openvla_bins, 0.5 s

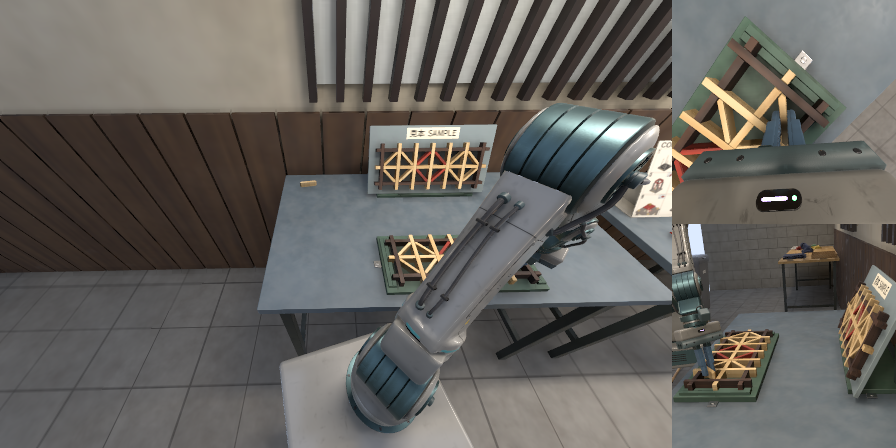R 538 111 680, 18 53 83, 72 50 -48, 9. Base. Camera 622, 0 -69 -73

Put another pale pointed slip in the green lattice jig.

128 135 135 128 128 128 0 128 128 128
